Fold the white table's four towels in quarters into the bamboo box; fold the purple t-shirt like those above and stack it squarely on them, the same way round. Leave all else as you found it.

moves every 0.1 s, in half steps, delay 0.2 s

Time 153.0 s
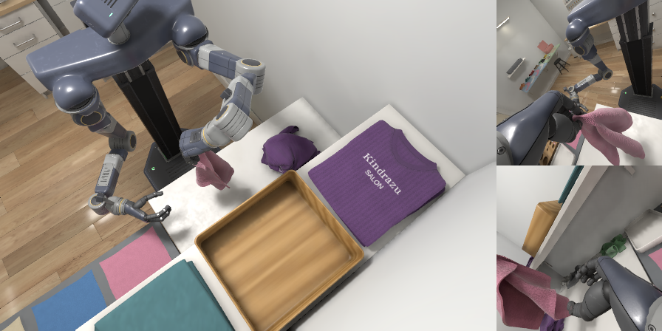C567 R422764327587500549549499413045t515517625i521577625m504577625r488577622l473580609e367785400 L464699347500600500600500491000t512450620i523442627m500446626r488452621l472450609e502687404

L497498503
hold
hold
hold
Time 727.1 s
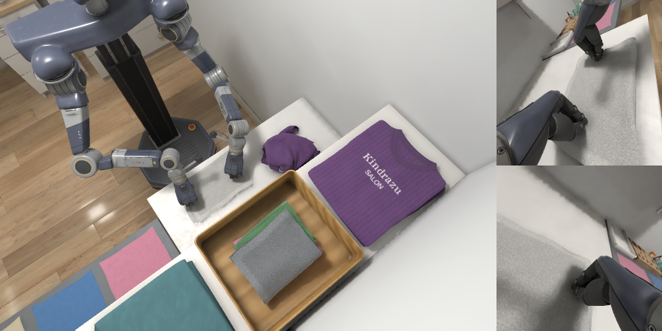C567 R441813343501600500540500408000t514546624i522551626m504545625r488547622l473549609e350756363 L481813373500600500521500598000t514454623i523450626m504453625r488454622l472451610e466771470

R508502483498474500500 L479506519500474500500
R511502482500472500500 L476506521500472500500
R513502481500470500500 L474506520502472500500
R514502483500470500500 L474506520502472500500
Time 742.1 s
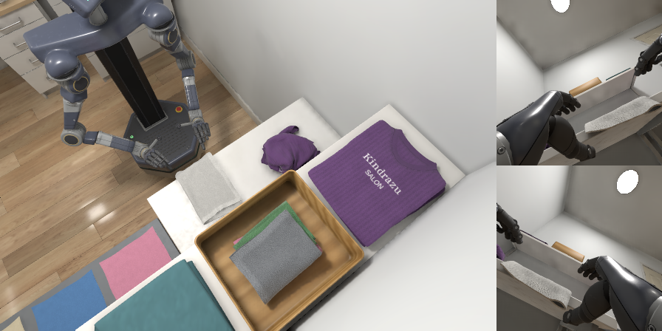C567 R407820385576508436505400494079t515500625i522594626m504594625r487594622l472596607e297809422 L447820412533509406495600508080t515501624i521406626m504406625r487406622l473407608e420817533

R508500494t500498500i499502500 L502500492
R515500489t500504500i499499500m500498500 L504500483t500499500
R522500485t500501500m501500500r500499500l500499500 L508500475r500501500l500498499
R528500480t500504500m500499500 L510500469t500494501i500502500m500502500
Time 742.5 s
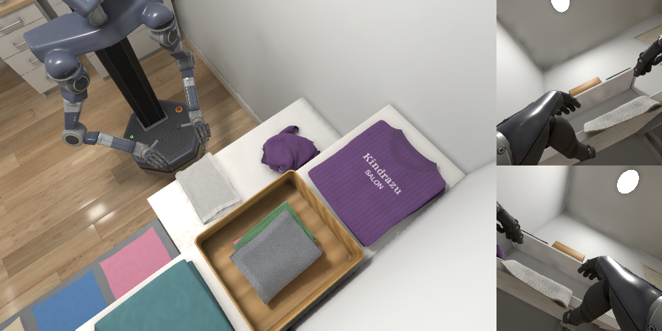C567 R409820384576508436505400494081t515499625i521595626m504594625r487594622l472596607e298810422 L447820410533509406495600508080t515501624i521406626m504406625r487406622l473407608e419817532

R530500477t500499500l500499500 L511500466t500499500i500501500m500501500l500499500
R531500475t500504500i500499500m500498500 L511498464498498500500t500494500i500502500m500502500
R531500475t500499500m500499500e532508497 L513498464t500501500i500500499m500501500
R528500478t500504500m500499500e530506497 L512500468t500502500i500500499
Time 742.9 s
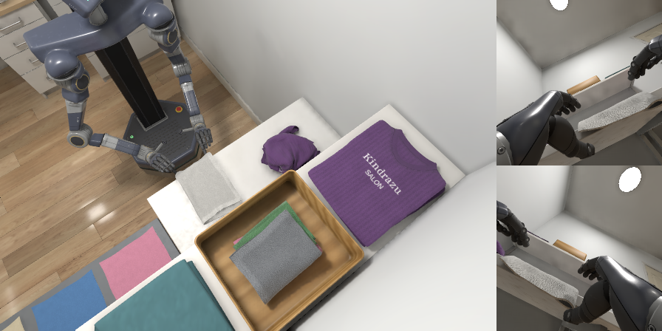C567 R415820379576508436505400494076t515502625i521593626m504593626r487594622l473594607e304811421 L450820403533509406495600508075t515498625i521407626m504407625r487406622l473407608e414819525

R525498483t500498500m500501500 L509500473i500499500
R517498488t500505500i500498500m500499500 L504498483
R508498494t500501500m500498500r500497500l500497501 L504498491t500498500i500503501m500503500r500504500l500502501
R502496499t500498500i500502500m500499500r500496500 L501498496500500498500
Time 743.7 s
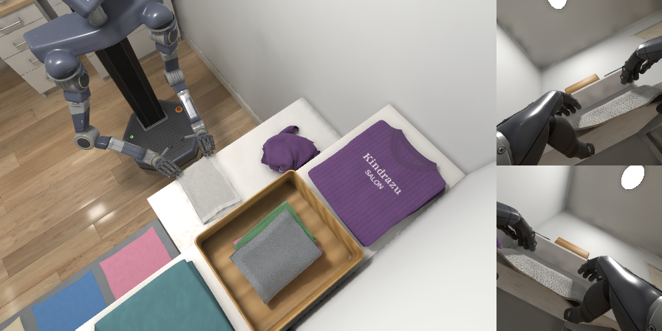C567 R422820374576508436505400494069t515506625i521591626m504589626r487588622l473589609e312812419 L452820395534508406496600508069t515496625i521412626m504413625r487412622l473410609e406820511

R499494504t500504500i500494500m500495500r500495500l500495500 L499496504t500494500i500504500m500505500r500505500l500505500
Ri500497500m500495500r500495500 L499494504t500492500i500504500m500504500r500504500
R498496501t500506500i500494500m500495500r500495500l500495500 L497494503t500490500i500505500m500505500r500505500l499503500
R497494503t500503500m500495500r500495500 L497496503t500498500i500505500m500504500r500504500l499504500
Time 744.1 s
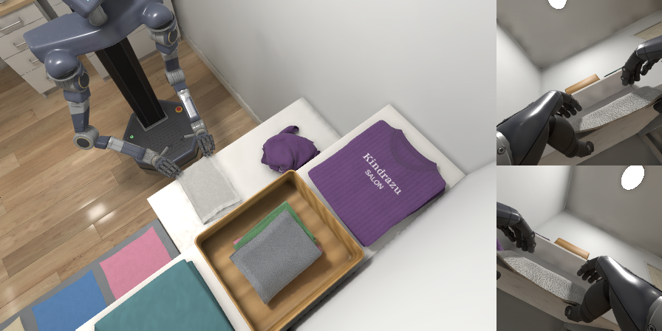C567 R422819374576508436505400494059t515510625i520584626m504583626r487583622l473583609e311812419 L452819395534508406496600508058t515490625i521417626m504418625r487418622l473416609e406821512

R497494503t500507500i501493500m500495500r500495500l500495500 L497496503t500497500i500505500m500505500r500505500l500505500
R499496504t500503500m500495500r500495500l500496500 L497496503t500497500i500505500m500505500r500505500
R499496504t500504500i500494500m500494500r500494500l500495500 L499496504i500505500m500505500r500505500l500505500
R499496504t500504500i500494500m500495500l500496500 L500496502t500496500i500505500m500504500r500504500l500505500
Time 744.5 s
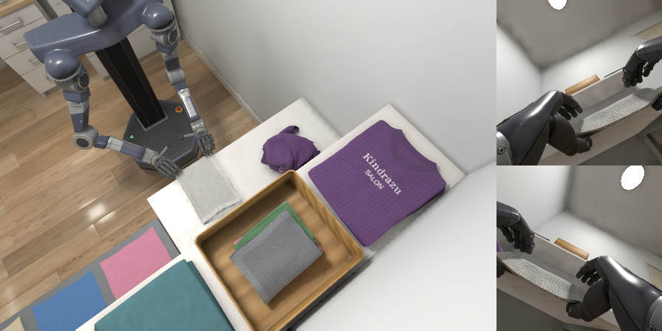C567 R422818374576508436505400494047t515515625i521577626m504577626r487577622l473578609e310812419 L452818396534508406496600508046t515485625i521423626m504424625r487423622l473421609e407821514

R498496501t500505500i500493500m500494500r500494500l500495500 L500496502t500495500i500506500m500505500r500505500l500505500
R498496501t500505500l500496500 L499496504t500494500i500505500m500504500r500505500l500504500
Rt500505500i500494500m500494500r500494500l500495500 L497496503t500494500i500506500m500505500r500505500l500505500
R499496504t500506500m500496500l500496500 L497496503t500494500m500504500r500504500l500504500
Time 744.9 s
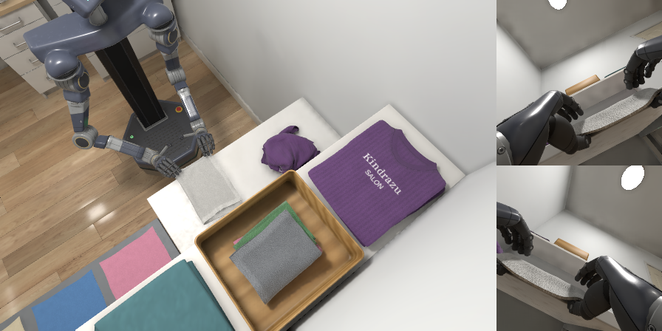C567 R422817375576508436505400494035t515520625i521570626m504570626r487570622l473572609e310812419 L452818396534508406496600508034t515480625i521430626m504430625r487430622l473427609e407821514

Rt500506500i500494500m500495500r500495500l500495500 L499496504t500494500i500506500m500505500r500505500l500505500
R499496504t500506500l500496500 L499496504t500493500m500504500r500504500l500504500
R497496503t499506500i500495500m500495500r500495500l500495500 Lt500494498i500503499m500502499r500507500l500507500
R497496503t499506500l500496500 L498496501t500496500i500504500m500504500r500503500l500503500
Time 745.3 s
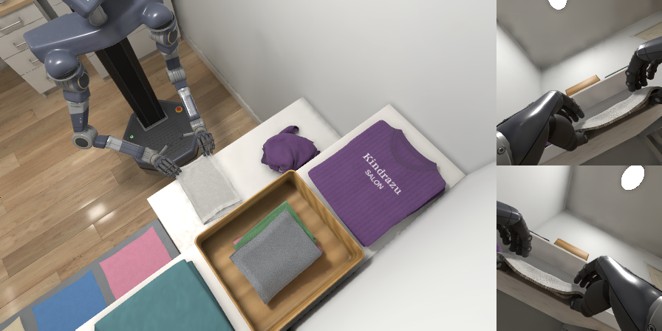C567 R422817375576508436505400494024t516526625i521564626m504565626r487565622l473567609e310812420 L452817396534508406496600508023t515473625i521435626m504435626r487435622l472432609e408821515

Rt500505499i500495499r500493500l500493500 L497496503t500496499i500503500m500501500r500506500l500506500
R500496502t501514496i499490497m500496498r500492500l500492500 Lt501490497i500505498m500502499
Rt502521492i499486495m500493497 L497496503t500496500i500506500m500505500r500506500l500506500
R497496503t503522492i499486495 Li500503500r500506500l500506500
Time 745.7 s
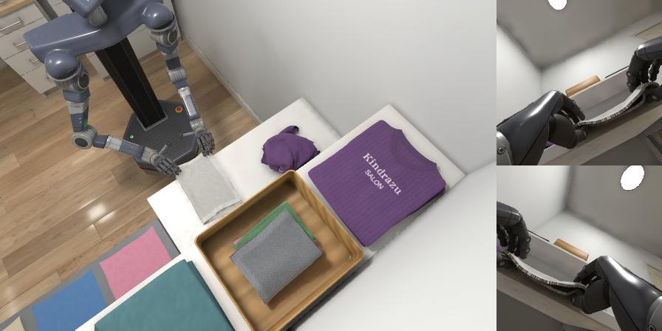C567 R421816375576508436505400494014t515532625i521560626m504560625r487557622l472559609e309812420 L451816397534508406496600508011t516465624i521441625m504438625r487442622l472440609e408820516

Li500503501r500506500l500506500
L500498502t499496500i500505500m500505500r500506500l500506500
Rr500499500l500499500 Lt499495500i500505500m500506500r500506500l500506500
Rt502517494m500497499 Lt499494500i500507499m500506500
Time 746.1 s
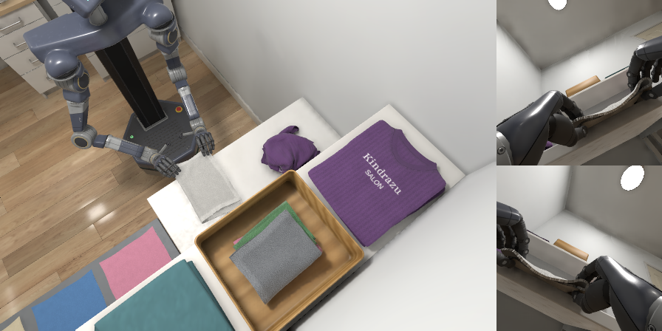C567 R421816376576508436505400494005t515537623i521557625m504557624r487554622l472556609e309812420 L451816397534508406496600508007t516465625i521443626m504442626r487448622l472446609e408820516

Ri499488496l500499500 Lt500496499i500508498m500507499
Rm500496499l500499500 Lt500497499i500508498m500508499
Rt503517494r500499500l500499500 Lt500487496m500505497
Rt503518493m501495498l500499500 Lt501478493i499510496m501506496
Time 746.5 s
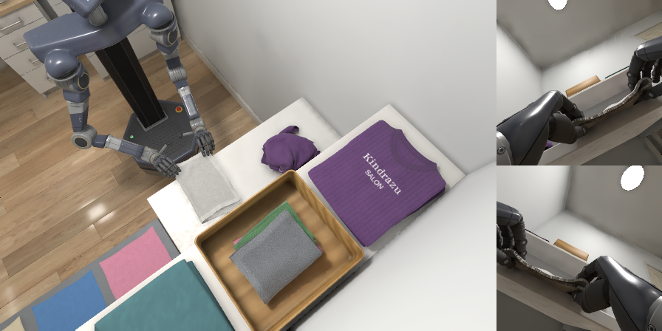C567 R421816376576508436505400494005t515538623i520558625m504556624r487553622l472555609e309812420 L451816397534508406496600508004t516467626i522447626m503447627r487453622l472451609e408820516

Ri500487496r500498500l500499500 Lt502470489i498513494m501507495
Lt502471489i498514494
Rl500499500
Rt502519493i499487495
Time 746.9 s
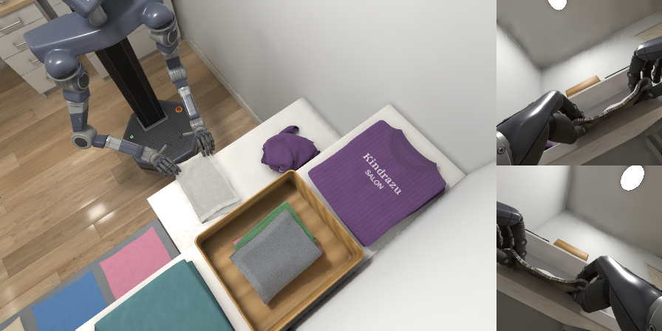C567 R421816376576508436505400494004t515537623i522557626m505556624r487551622l472553609e309812420 L451816397534508406496600508002t516463625i522447626m503446627r487453622l472451609e408820516

Rm500495498l500499500
R500496502501500502500 L500496502501500502500
R500488502505500503500i499486495 L501488502503500503500
R500478500509500506500t502520492r500499500 L502476500507500506500
R500464498514502510500m500495498 L502464499514498510500
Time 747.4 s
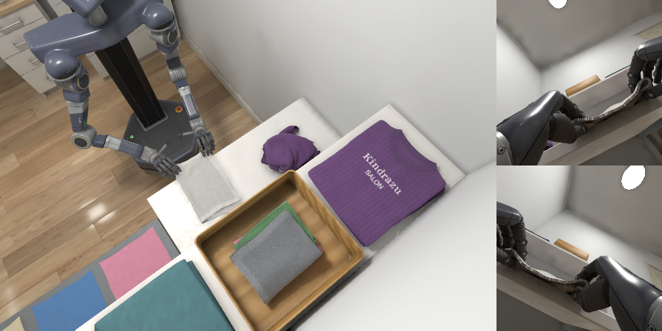C567 R421815376576510436507401492004t515537624i522557626m504556625r487551622l472552609e308812420 L451815397534510406495599509001t516463625i523447626m503446627r487453622l472451609e409820517

R501452496519502513500l500499500e475504527 L505452497519498513500
R501442494523500516500e482510539 L505442495523500516500
R504442493523500516500m500495498e498518549 L505442495523500516500
R506448491519500513500e521524559 L506450493519500513500
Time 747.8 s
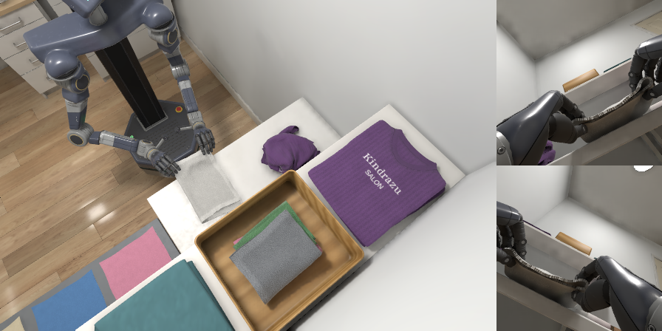C567 R422806375574527438516404478004t515537624i522556626m504555625r487550622l472552609e303813426 L452806396532526409485596522001t516463625i523447626m503446627r487453622l472451609e413820522

R507454487516500512500m500495498e543528570 L509456490518500513500
R505460489514500510500e546524557 L503460488514502510500
R502470492511500507500e528510519 L498468491509504504500
R501476494507500506500r500499500e510500486 L503478497507500504500
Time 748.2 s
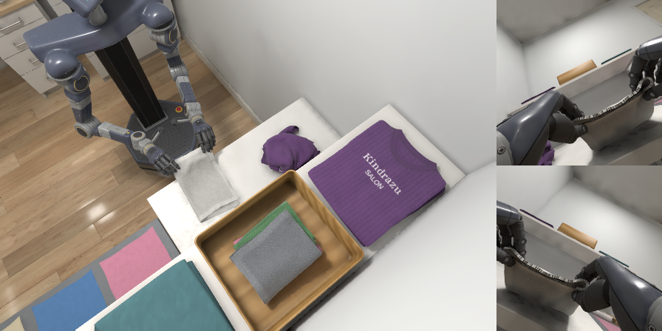C567 R423797372571540442524409466004t515537624i522556626m504554624r487550622l472551609e308817436 L453797394529540413477591534001t516463625i523447626m503446627r487453622l472451609e410820519

R503478495505500503500i498487495e496492458 L509482498507496506500
R503480497507500504500e488484439 L507482498507496506500e492502475
R501482494507500506500 L505480495507498506500
R503482495507500506500t503521492 L505478495507500504500
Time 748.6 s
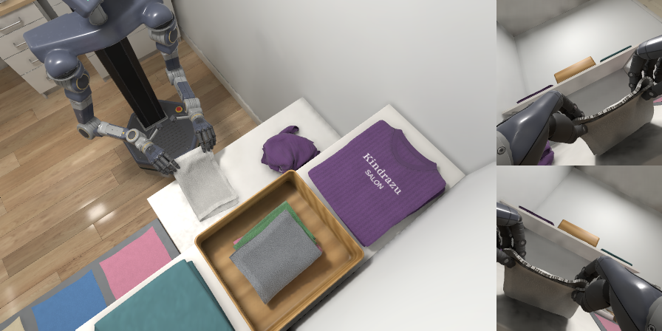C567 R424792371569547445528413461003t515537624i522556626m504554624r487549622l472551609e310816431 L454792392527547416473587540001t516463625i523447626m503446627r487453622l472451609e407820512

R504470491511502507500 L504470493511500507500
R508448485518500511500 L509448488518500513500
R513432482523500516500i498487495 L513432482523500516500
R514428483525500516500 L513426482523500514500
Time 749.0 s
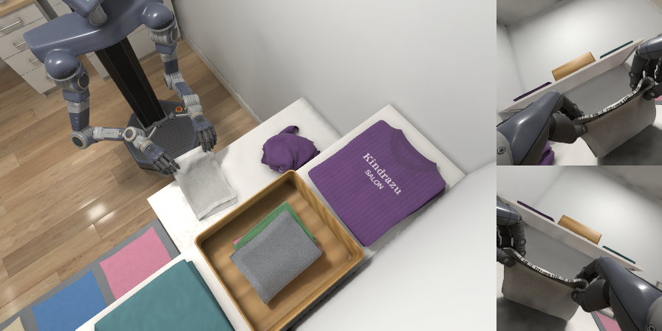C567 R425785368566556450534418453004t515536624i522555626m504554624r487549622l472551609e310808412 L456785390523556421467581548001t516463625i523447626m503447627r487453622l472451609e404819500

R512424484523500516500 L512424484521500513500
R512420486521500515500 L514422487521500513500
R512418486521500513500i499487495 L512420486523500516500
R512418486521500513500e539400444 L512418486523500516500
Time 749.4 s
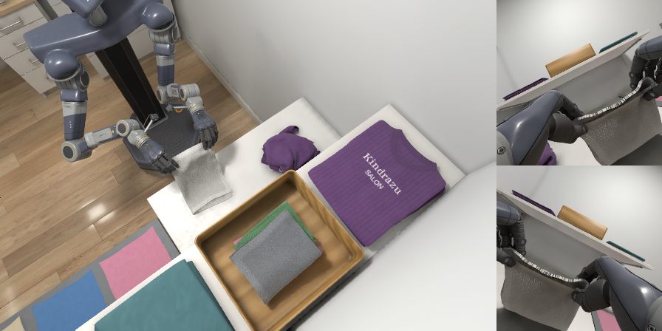C567 R428769365558572461543432440003t514536624i521555625m504554624r487549622l472551609e318787389 L459769386516571431459568560001t516463625i523447626m503447626r487453622l472451609e401808471

R509418490521500513500e536398453 L509416490521500513500
R505418495519500513500 L505416495519500513500
R502420499518500513500t503523491 L502418499516500512500e520402435
R502420500514500510500 L501420502512500509500e517402449
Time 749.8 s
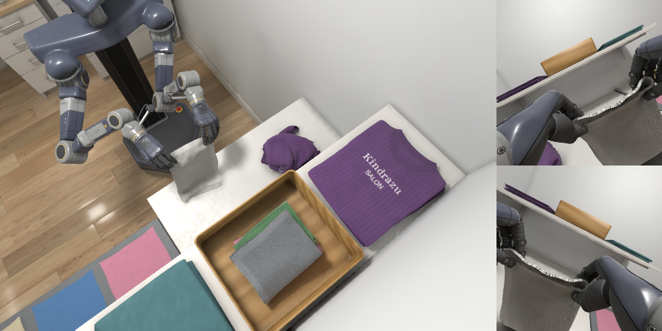C567 R430752362550583473549448430003t514536624i522555625m504553624r487549622l472551609e327766379 L460752384507583444452552570001t516463625i523447626m503447626r487453622l472451609e406787449

R500420500511500507500l500499500 L500420502511500507500e510406459
R500422502511500507500 L500420502511500507500e516408467
R500422502511500507500 L501420502511500507500e523410475
R501420502511500507500 L501420502511500507500
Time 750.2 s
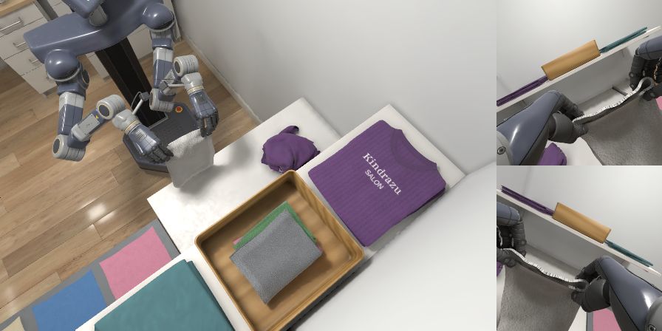C567 R430734362544588482553458426003t514536624i522554625m504553624r487549622l472551609e333749377 L460734384502588452448542575001t516463625i523447626m504447626r487453622l472451609e409766439

R501420502508500508500 L501420504509500506500
R500420502508500508500m500496499 L499420504509500506500
R499424504509500506500 L499424504509500506500
R499432504509500504500e522438518 L499432504509500506500
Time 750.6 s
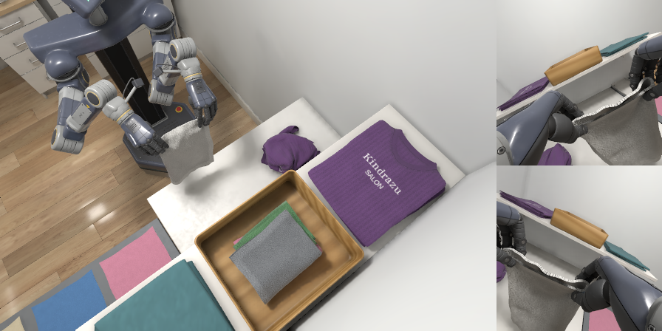C567 R430717363539592489555467423003t514536624i522554625m504553624r487549622l472550609e341734379 L460717384497591459446533578001t516463625i523448626m504447626r487453622l472451609e415746437

R497446503507500504500 L499446504507500506500
R497462503503500503500 L499464504503500503500
R500478502501500502500 L500480502502500500500
L500492502
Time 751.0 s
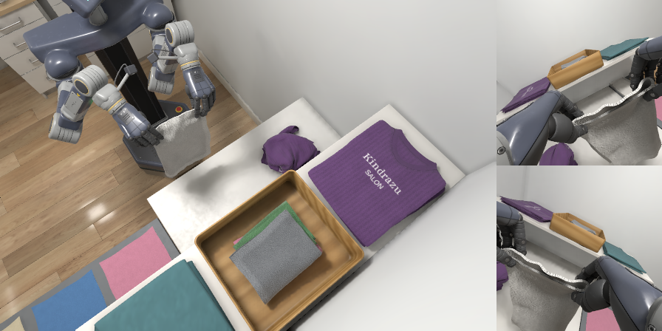C567 R430705363536593494556473422003t514535624i522554625m504552624r487549622l472550609e345723383 L460705385493593464445526579001t516463625i523448626m504447626r487453622l472451609e418732438

hold
hold
hold
hold
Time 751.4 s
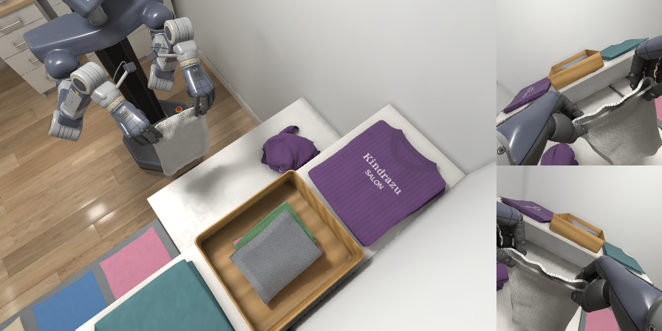C567 R430704363535594494556474421003t514535624i522554625m504552624r487549622l472550609e345722383 L460704385493593465445526580001t516463625i523448626m504447626r487453622l472451609e419731438

hold
hold
L499496504
R499492504 L499492504
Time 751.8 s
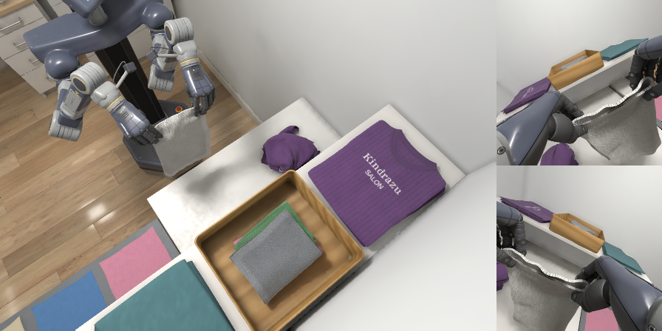C567 R430704363535593494556474421003t514535624i522554625m504552624r487549622l472550609e345722383 L460704385493593465445526580001t516463625i523448626m504447626r487453622l472451609e419731438

R499486504e500488500 L500486502e498486500
R499478504e500480500 L501480502e498480500
R498474501e500476500 L499474504e500474500
R498468501e502470500 L499468504e502470500
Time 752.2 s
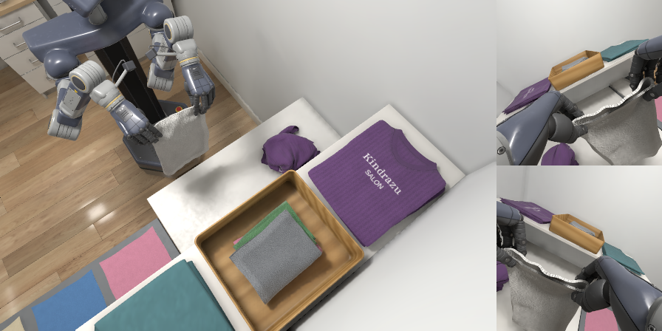C567 R430701363535593494556474421003t514535624i522554625m504552624r487549622l472550609e345719384 L460701384493593465445526580001t516463625i523448626m504447626r487453622l472451609e418728438

R500460502e502462500 L499460504e504462501
R499454504e504458501 L501456504e504458501
R499450504e503456503 L501450504e504452501
R499450504e503454503 L500450502e504452501
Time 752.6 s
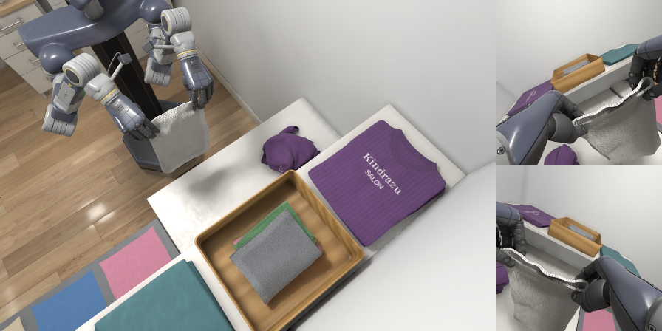C567 R430694363535593494556474421003t514535624i522554625m504552624r487549622l472550609e345713384 L460694385493593465445526580001t516463625i523448626m504447626r487453622l472451609e418722438

R499454504e502458500 L500454502e504456501
R500456502e502458500 L499456504e502458500
R500458502e502460500 L499458504e502460500
R499460504e502462500 L499458504e502460500
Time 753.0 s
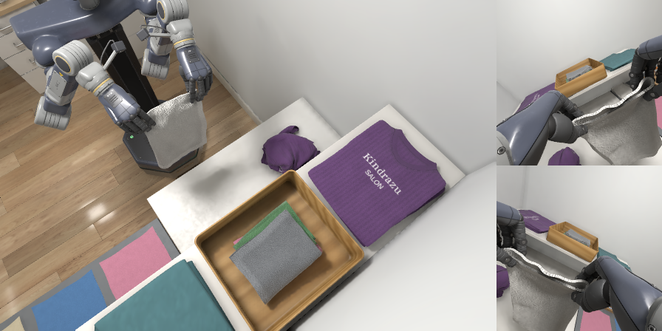C567 R430683363535593494556474421003t514535624i522554625m504552624r487549622l472550609e345701384 L460683385493593465445526580001t516463625i523448626m504447626r487453622l472451609e419710439

R497462503e500464500 L499462504e502462500
R498462501e502466500 L500464502e502466500
R500462502e502466500 L500464502e502466500
R499462504e502464500 L501462504e502464500
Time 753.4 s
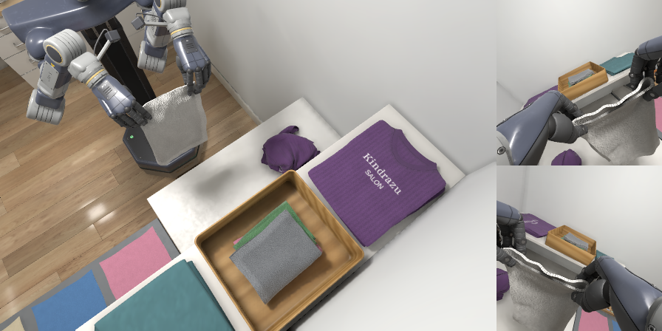C567 R430674363535593494556474421003t514535624i522554625m504552624r487549622l472550609e345692384 L460674384493593465445526580001t516463625i523448626m504447626r487453622l472451609e418701439

R499466504e500468498 L501466504e502466499
R499462504e500464498 L499462504e502464499
R498456501e502458500 L499456504e502458500
R498456501e502460500 L499456504e502458500
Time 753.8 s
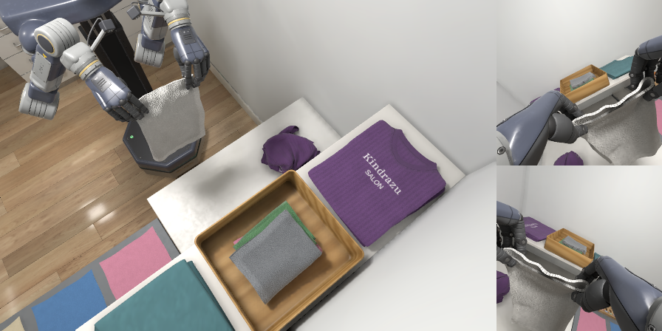C567 R430667363535593494556474421003t514535624i522554625m504552624r487549622l472550609e345686384 L460667385493593465445526580001t516463625i523448626m504447626r487453622l472451609e419695439

R499460504e502462500 L499460504e502460500
R499460504e502462500 L500462502e502462500
R500460502e502462500 L500460502e504462501
R499460504e502462500 L499460504e504462501
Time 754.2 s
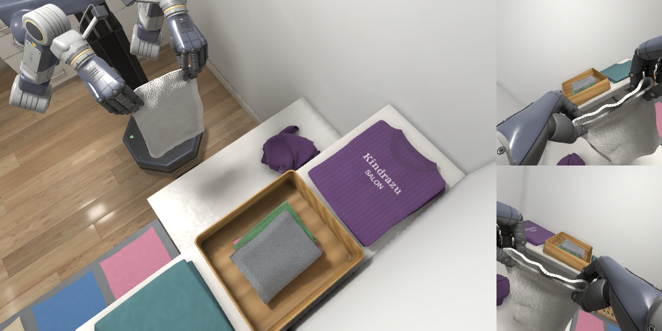C567 R430657363535594494556474421003t514535624i522554625m504552624r487549622l472550609e345675384 L460657384493593465445526580001t516463625i523448626m504447626r487453622l472451609e418684439

R499460504e502464500 L501460504e502462500
R499460504e502464500 L499460504e502462500
R499462504e502464500 L499462504e502464500
R497466503e500466498 L499466504e502468499
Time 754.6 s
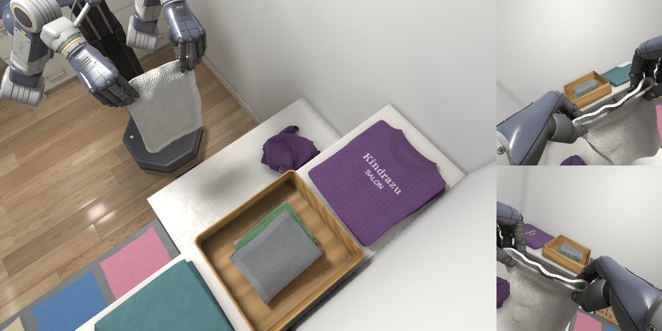C567 R430649363535593494556474421003t514535624i522554625m504552624r487549622l472550609e345669384 L460649384493593465445526580001t516463625i523448626m504447626r487453622l472451609e419677439

R498460501e500462498 L499462504e502462499
R500454502e504456501 L499454504e502454500
R499456504e502458500 L499456504e502456500
R499458504e502460500 L501458504e504460501
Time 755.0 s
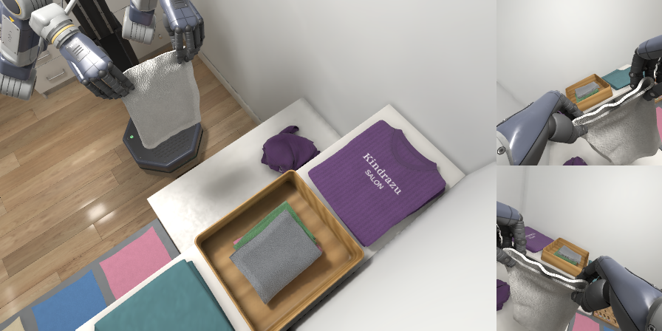C567 R430640363535593494556474421003t514535624i522554625m504552624r487549622l472550609e345658384 L460640384493593465445526580001t516463625i523448626m504447626r487453622l472451609e418667438

R499458504e502462500 L501460504e504460501
R499460504e502462500 L499458504e502460500
R499460504e502462500 L499460504e502462500
R497462503e502464500 L499462504e502464500
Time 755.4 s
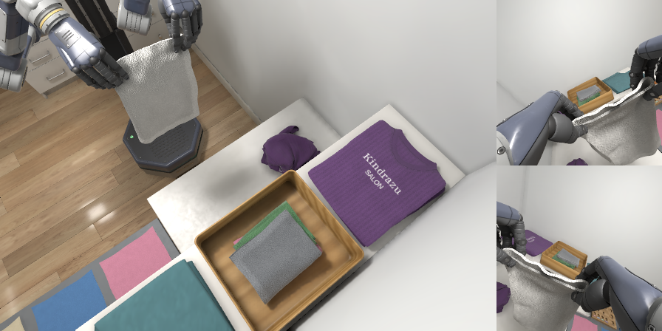C567 R430632363535593494556474421003t514535624i522554625m504552624r487549622l472550609e345651384 L460632385493593465445526580001t516463625i523448626m504447626r487453622l472451609e418660439

R497462503e502466500 L499464504e502466500
R500462502e502464500 L499462504e504464501
R500462502e502464500 L499462504e504464501
R499464504e502466499 L501464504e502466500
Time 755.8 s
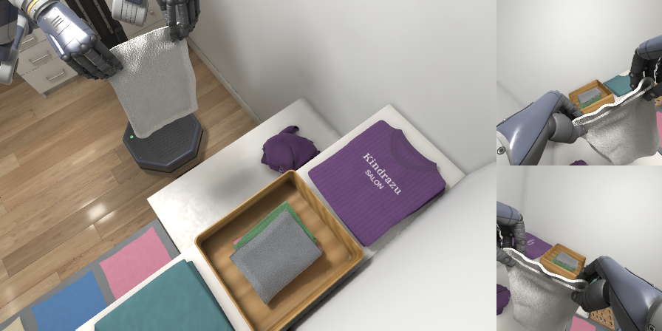C567 R430623363535593494556474421003t514535624i522554625m504552624r487549622l472550609e345641384 L460623384493593465445526580001t516463625i523448626m504447626r487453622l472451609e418649439

R499462504e502464499 L501462504e502462500
R499460504e502462499 L499460504e502462500
R497464503e500466498 L499464504e500466498
R497472503e499472496 L499472504e500472498
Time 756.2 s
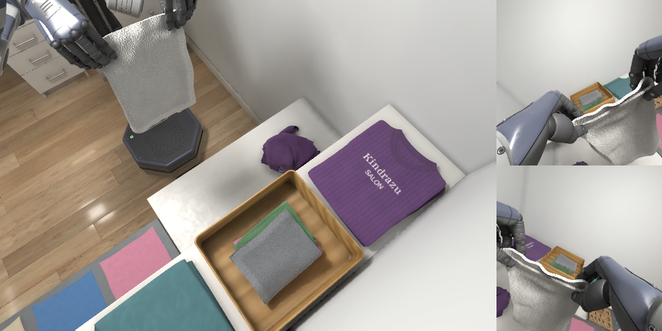C567 R430614363535593494556474421003t514535624i522554625m504552624r487549622l472550609e345632384 L460614385493593465445526580001t516463625i523448626m504447626r487453622l472451609e418641438

R499480504e500478498 L499480504e502480499
R500484502e502486500 L500486502e502486500
Re504494501
R499494504 L501494504
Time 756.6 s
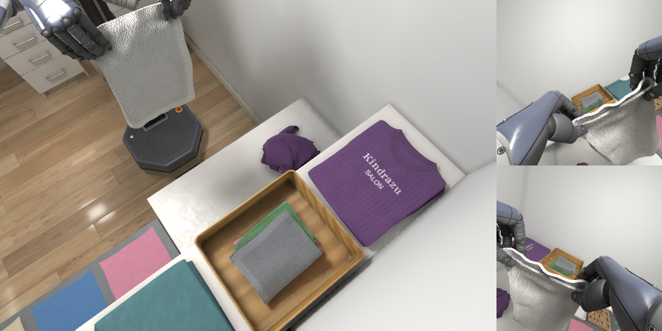C567 R430610363535594494556474421003t514535624i522554625m504552624r487549622l472550609e345627383 L460610384493593465445526580001t516463625i523448626m504447626r487453622l472451609e418637438

hold
hold
hold
hold
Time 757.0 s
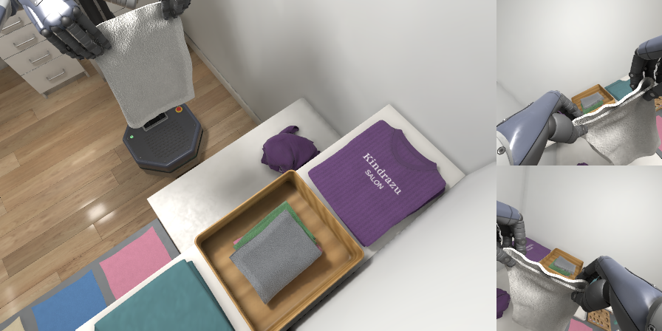C567 R430609363535593494556474421003t514535624i522554625m504552624r487549622l472550609e345627383 L460609384493593465445526580001t516463625i523448626m504447626r487453622l472451609e418636438

L499498504
Re516510502
Re530522503
Re536526505
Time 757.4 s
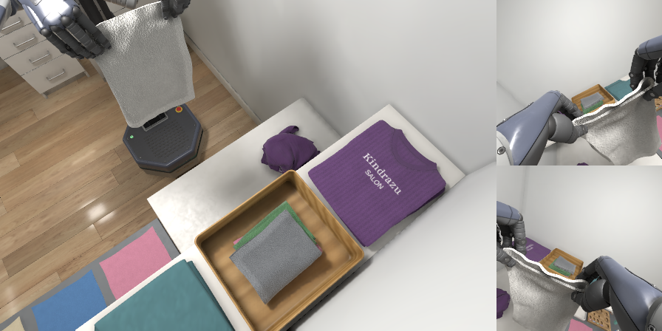C567 R430609363535593494556474421003t514535624i522554625m504552624r487549622l472550609e346628383 L460609384493593465445526580001t516463625i523448626m504447626r487453622l472451609e418636438

Re528520505
hold
hold
hold
